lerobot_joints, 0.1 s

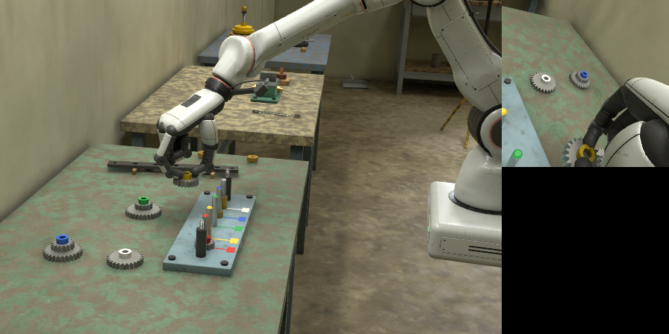R joints -9 27 94 36 39 -75, 703 218 102, -1 9 -100, 74 67 5, 6, tips 24 47 154, 25 85 156, 9 64 89, -14 60 80, -31 59 73. Torso joints 497. Base. Camera 271 1616 628, 19 -93 -32, -97 -22 5
{"j1.pos": -9.1, "j2.pos": 27.1, "j3.pos": 94.3, "j4.pos": 35.8, "j5.pos": 39.1, "j6.pos": -75.2, "grip.pos": 4, "thumb_x.pos": 24.4, "thumb_y.pos": 47.2, "thumb_z.pos": 153.9, "index_x.pos": 25.3, "index_y.pos": 84.6, "index_z.pos": 156.3, "middle_x.pos": 9.1, "middle_y.pos": 64.1, "middle_z.pos": 88.7, "ring_x.pos": -14.0, "ring_y.pos": 60.3, "ring_z.pos": 79.9, "little_x.pos": -31.2, "little_y.pos": 59.0, "little_z.pos": 72.5, "t1.pos": 497.3, "forward.pos": 0.0, "left.pos": 0.0, "turn_left.pos": 0.0}

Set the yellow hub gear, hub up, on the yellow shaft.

{"j1.pos": -13.5, "j2.pos": 23.6, "j3.pos": 98.3, "j4.pos": 36.2, "j5.pos": 37.1, "j6.pos": -72.2, "grip.pos": 0, "thumb_x.pos": 26.2, "thumb_y.pos": 62.4, "thumb_z.pos": 147.6, "index_x.pos": 28.0, "index_y.pos": 69.4, "index_z.pos": 148.5, "middle_x.pos": 9.1, "middle_y.pos": 64.1, "middle_z.pos": 88.6, "ring_x.pos": -14.1, "ring_y.pos": 60.7, "ring_z.pos": 79.8, "little_x.pos": -30.2, "little_y.pos": 59.1, "little_z.pos": 72.8, "t1.pos": 497.3, "forward.pos": 0.0, "left.pos": 0.0, "turn_left.pos": 0.0}
